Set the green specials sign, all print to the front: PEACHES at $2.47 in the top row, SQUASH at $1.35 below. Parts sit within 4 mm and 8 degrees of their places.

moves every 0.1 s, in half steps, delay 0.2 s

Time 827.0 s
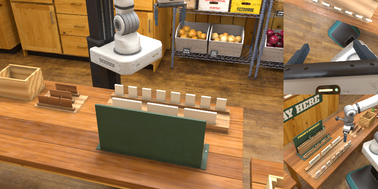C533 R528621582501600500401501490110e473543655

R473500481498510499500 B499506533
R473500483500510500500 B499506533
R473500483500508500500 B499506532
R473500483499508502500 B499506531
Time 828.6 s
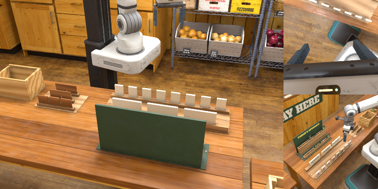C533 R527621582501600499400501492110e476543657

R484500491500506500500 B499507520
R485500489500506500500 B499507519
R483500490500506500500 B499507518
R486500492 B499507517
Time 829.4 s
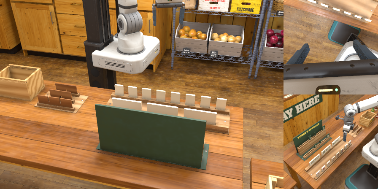C533 R526621581501600500400501492110e477543658

R492500494 B499507511
R491500496500502500500 B499507509
R492500494500502500500 B499507507
R494500495 B499507506
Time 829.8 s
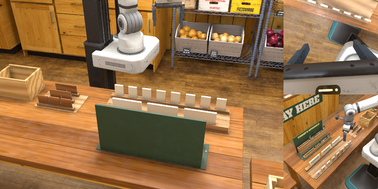C533 R526621581501600500400501492110e477543658

R495500496499502502500
hold
R498500499500502500500
hold
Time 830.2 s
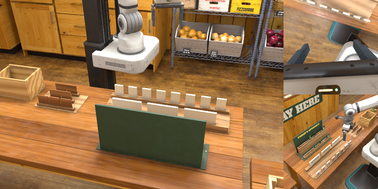C533 R525621580500600499400500493110e477543658

hold
hold
R494508495500492500460 B500500500
R483516488500484500460
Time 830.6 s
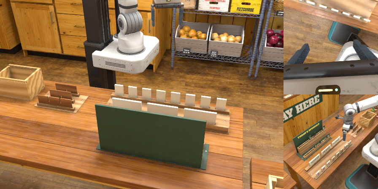C533 R525622580501600500400501494110e477543658

R472528479500478500460
R460538471500474500460
R450548464500470500460
R447556458500468500460
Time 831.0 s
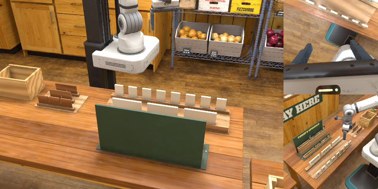C533 R519627577501600500402501480086e479543656

R443558457500464500460
R441560456499462502460
R439558455499462502467
R441558456499462502500
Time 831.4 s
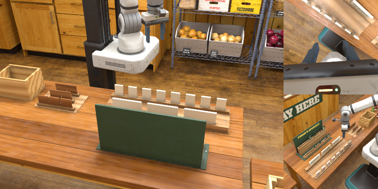C533 R506640567501600500412501453045e482543649

R441558456498460499500
R441560456498460499500
R440560458499460502500
R443560457499460502500
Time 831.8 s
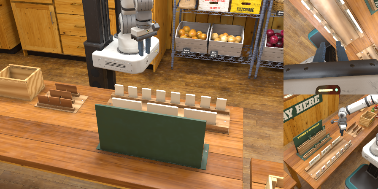C533 R496651559501600500426501433026e483544637

R445562457499462502500
R444564459500464500500
R447568461500466500500
R453570463498468499500
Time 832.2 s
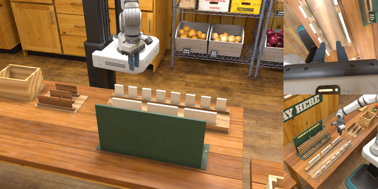C533 R482665549501600500449501414026e482548623

R459572468497470501500
R465572475499474502500
R475566482499480502500
R485558489500486500500
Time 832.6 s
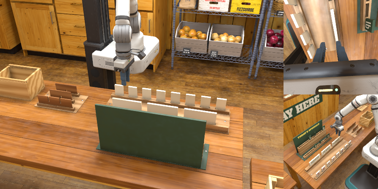C533 R474680543500600500467500406026e478554608

R493542497
R496528498
R498514499
hold
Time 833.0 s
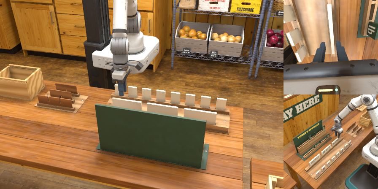C533 R473688542500600500471500404026e477558601

hold
hold
R501510498
R502524496497500501500
R500538496
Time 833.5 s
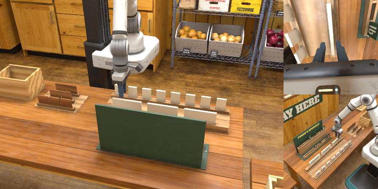C533 R473690542500600500471500404026e477558600

R499544497
R501540498
R501528498
R500512500
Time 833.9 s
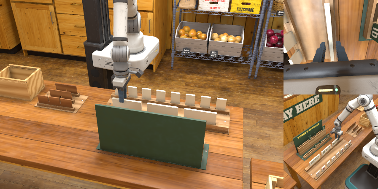C533 R473698541500600499471499404026e477562594

hold
R500500500
R500500500500500500474
R500502500
hold
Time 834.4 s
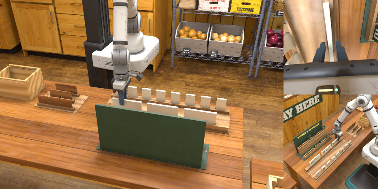C533 R473699541500600499471499404025e477563593

hold
hold
hold
hold
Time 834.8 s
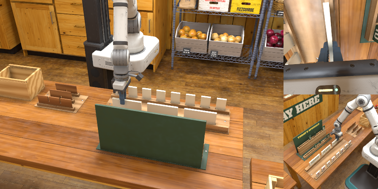C533 R473699541500600499471499404009e477563593

hold
R500484500
R500464500
R500440500
R503422499
R509416491
R516420483
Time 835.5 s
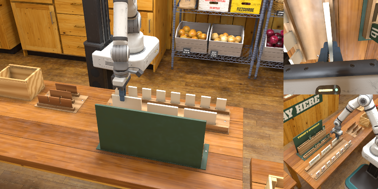C533 R473689541500600499471499404009e477558600

R525430474
R533440467
R542452455
R552462444
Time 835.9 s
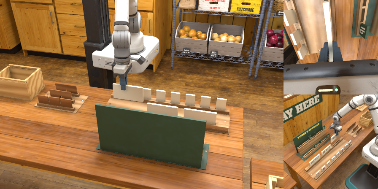C533 R477675537500600499471499404009e480554607

R562474436
R569482430
R577492423
R581498418
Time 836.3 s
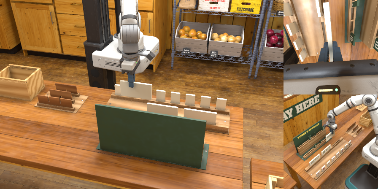C533 R490668524500600499471499404009e484558601

R583502415
R583502415
R583504415
R583504415
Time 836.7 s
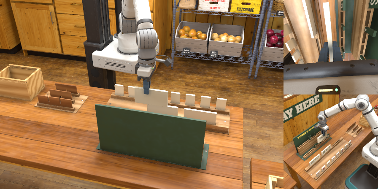C533 R504667509500600499471499404009e492567589

R580506411
R575508411
R563512414
R548514423
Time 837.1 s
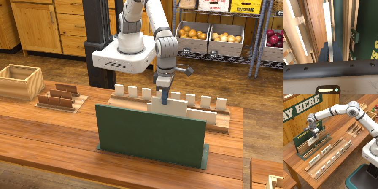C533 R521668491500600499471499404009e501583575

R527514440
R510512458
R501506478
hold
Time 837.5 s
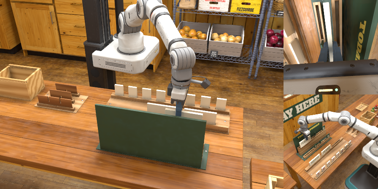C533 R530672477500600499471499404009e505601565

hold
hold
R498500490
R497502483
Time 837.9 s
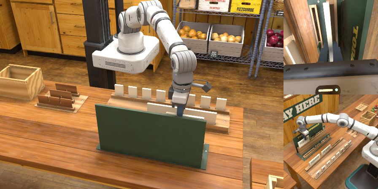C533 R530672475500600499471499404009e505602565

R497506483
R499506493
R500508500
R500510500
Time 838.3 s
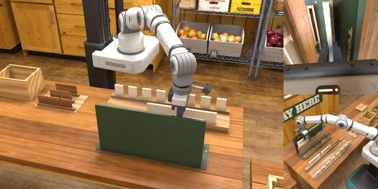C533 R529673472500600499471499404009e505607562

R500518500
R500522500
R499524502
R500522500
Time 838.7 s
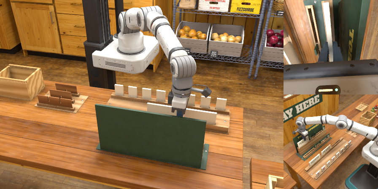C533 R529677472500600499471499404009e505608562

R500514500
hold
hold
R500500500500500500517
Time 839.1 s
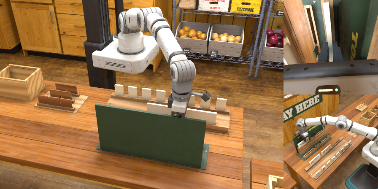C533 R529679472500600499471499404009e505608562

hold
hold
hold
hold
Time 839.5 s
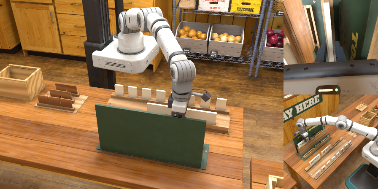C533 R529679472500600499471499404026e505608562

hold
hold
hold
hold
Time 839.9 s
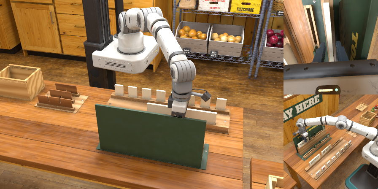C533 R529679472500600499471499404026e505608562

R500484500
R499466502
R497442501
R496430505
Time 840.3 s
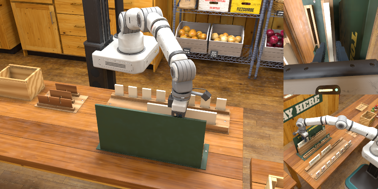C533 R529676472500600499471499404026e505607562

R492428514
R484436526
R476450539
R468466551
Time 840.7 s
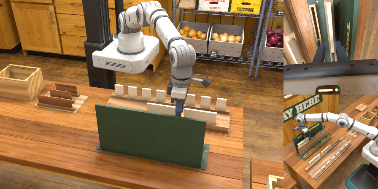C533 R527663475500600499471499404026e504599566

R462482564
R455494574
R448510586
R443522593
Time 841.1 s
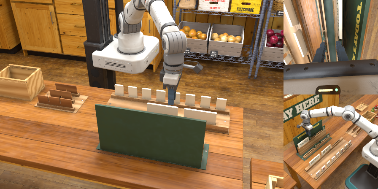C533 R520658487500600498471499404026e499581577

R443528597
R443530597
R440532598
R440532598
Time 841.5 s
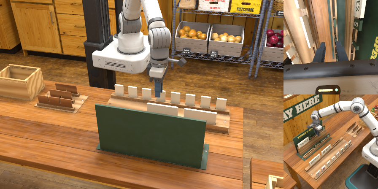C533 R507665509500600498471498404026e493566590

R440532598
R443532597
R443532597
R443532597
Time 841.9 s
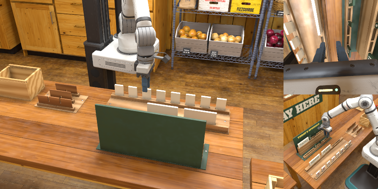C533 R495671529500600498471498404026e487557602

R441532596
R441532596
R443532597
R443534597
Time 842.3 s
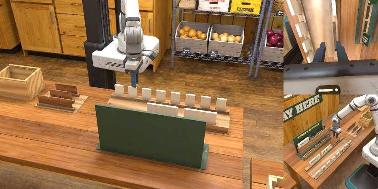C533 R483678549500600498471498404026e482552612

R444536595
R443538593
R449538582
R460538570
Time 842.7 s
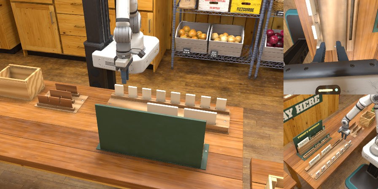C533 R473685566500600498471498404026e478549619

R473534545
R484528526
R493516510
hold
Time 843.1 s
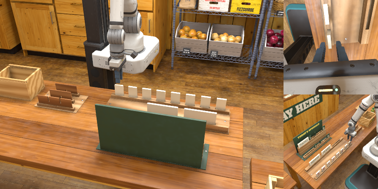C533 R466692576500600498471498404026e474550617

hold
hold
R500510500
R500520500
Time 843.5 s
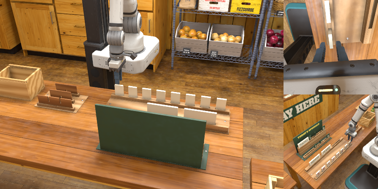C533 R466693577500600499471499404026e474550617

R500534500
R500538500
R499534502
R500524500
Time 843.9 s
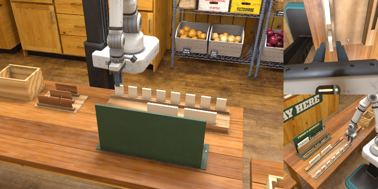C533 R466699577500600499471499404026e473553610

R500512500
hold
hold
R500500500500500500474
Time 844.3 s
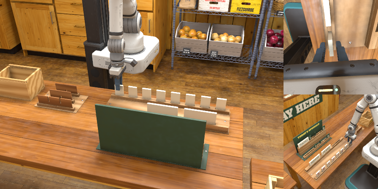C533 R466702577499600499471499404026e472555606

hold
hold
R500500500
hold
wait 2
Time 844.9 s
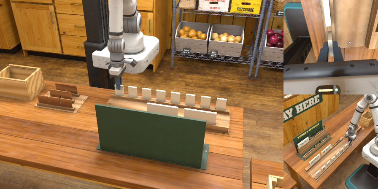C533 R466702577500600499471499404009e472555606

hold
R500484500
R500468500
R500454500
R502452496
R508456477
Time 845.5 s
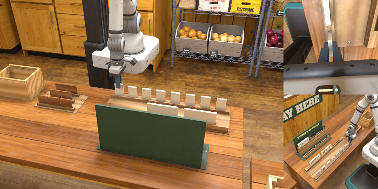C533 R466697577499600499471499404009e473552612

R517462457
R530468430
R539468410
R544470399
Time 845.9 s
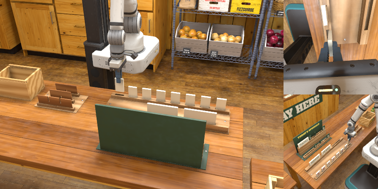C533 R469688569499600499471499404009e476550617

R545472395
R545474395
R545474395
R545474395
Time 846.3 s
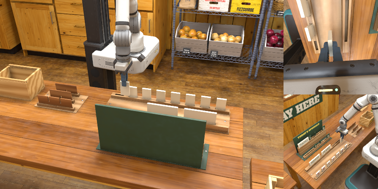C533 R478682548499600499471499404009e480553609

R546474394
R546474394
R545474395
R545476395
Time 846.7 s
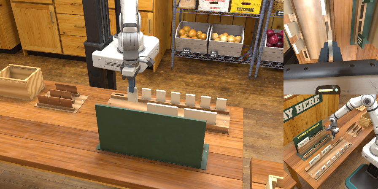C533 R488677526500600499471499404009e484559598

R543476395
R542480392
R540482393
R532490400
